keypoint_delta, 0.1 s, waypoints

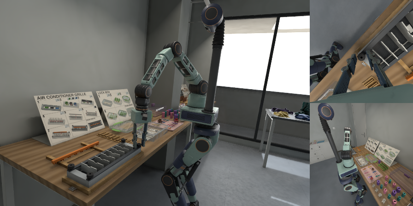R -54 379 873, -1 100 0, -86 -1 -52, 36. Base. Camera 1211, 1 17 98, 100 -8 0

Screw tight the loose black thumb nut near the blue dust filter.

R500500502480499518521499478 B500500500
